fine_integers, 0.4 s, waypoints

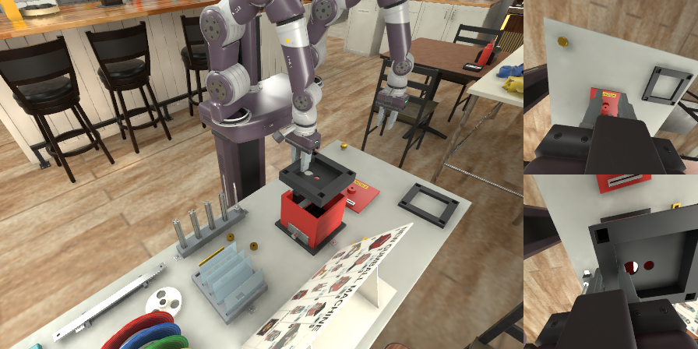R 297 -114 242, -1 0 -100, 100 -1 -1, 27. L 355 312 234, 0 0 -100, 100 5 0, 30. Base. Camera 722 -656 772, -57 51 -64, 68 73 -2
29748,-11415,24154,-22256,-22043,176,2661,35461,31236,23432,21706,22709,32,2999,0,0,0

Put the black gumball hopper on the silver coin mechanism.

29665,-11428,23769,-22321,-22086,41,1662,35407,31235,23463,21703,22707,35,2999,1,21,0
